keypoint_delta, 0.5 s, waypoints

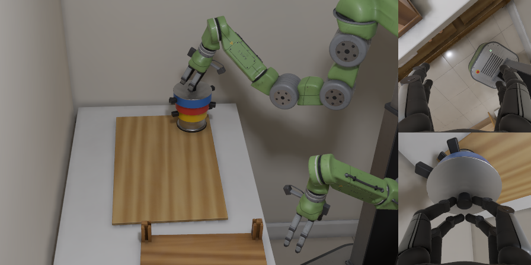R -14 1073 1851, -37 92 15, -38 0 -93, 26, tips 18 -21 145, 18 21 145, -18 8 142, -18 -8 141. L 334 1234 1284, -7 99 12, 54 -6 84, 126, tips 18 74 147, 18 -74 147, -18 -74 147, -18 74 147. Base. Camera 1256, 1 57 82, 100 -2 0

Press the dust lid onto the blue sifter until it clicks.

R511446496515497559469497446t501467501i500533501m500543505r500457505 L500500500500500500500500500 B500500500
